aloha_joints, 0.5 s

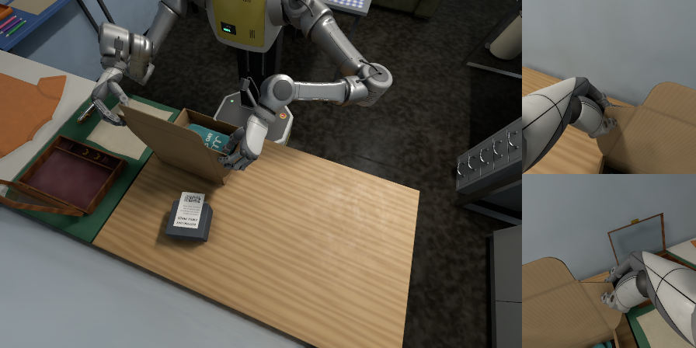R joints 46 28 -18 120 23 -93 96, 706 -134 230, 41 65 -64, 85 -53 0, 0, tips 17 43 133, 25 58 135, 7 62 135, -11 64 132. L joints 56 66 -46 119 42 -59 117, 721 196 229, 36 -67 -64, -88 -47 0, 0, tips 18 -45 133, 24 -60 134, 6 -63 135, -12 -66 132. Torso joints 578. Base. Camera 996 400 812, -40 -13 -90, -34 94 1
[0.986, 1.153, -0.807, 2.080, 0.737, -1.026, 2.038, 0.00, 0.018, -0.045, 0.133, 0.024, -0.060, 0.134, 0.006, -0.063, 0.135, -0.012, -0.066, 0.132, 0.803, 0.490, -0.320, 2.100, 0.403, -1.624, 1.675, 0.00, 0.017, 0.043, 0.133, 0.025, 0.058, 0.135, 0.007, 0.062, 0.135, -0.011, 0.064, 0.132, 0.578, 0.000, 0.000, 0.000]

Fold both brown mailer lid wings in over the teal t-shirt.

[0.996, 1.099, -0.837, 2.150, 0.588, -1.231, 2.238, 0.00, 0.018, -0.051, 0.130, 0.024, -0.057, 0.134, 0.006, -0.059, 0.134, -0.011, -0.063, 0.131, 0.824, 0.442, -0.410, 2.126, 0.226, -1.754, 1.819, 0.00, 0.017, 0.050, 0.131, 0.024, 0.055, 0.134, 0.007, 0.059, 0.133, -0.011, 0.060, 0.130, 0.582, 0.000, 0.000, 0.000]
